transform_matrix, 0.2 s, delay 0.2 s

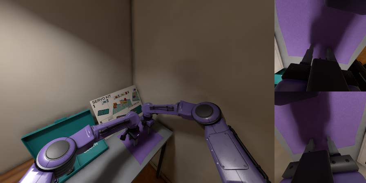R 601 -216 820, 0 0 -100, 88 48 0, 45. L 535 -92 821, 0 0 -100, -87 -48 -1, 45. Base. Camera 139 -23 1426, 85 -21 -47, -24 -97 0
right matrix: -0.480 0.877 -0.002 0.601 0.877 0.480 -0.002 -0.216 -0.001 -0.003 -1.000 0.820; gripper: 0.045
left matrix: 0.485 -0.875 0.004 0.535 -0.875 -0.485 0.004 -0.092 -0.002 -0.006 -1.000 0.821; gripper: 0.045
base: 0.000 0.000 0.000

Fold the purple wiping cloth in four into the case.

right matrix: -0.481 0.877 0.001 0.601 0.877 0.481 -0.002 -0.216 -0.003 0.000 -1.000 0.811
left matrix: 0.484 -0.875 0.005 0.535 -0.875 -0.484 0.003 -0.092 0.000 -0.006 -1.000 0.812
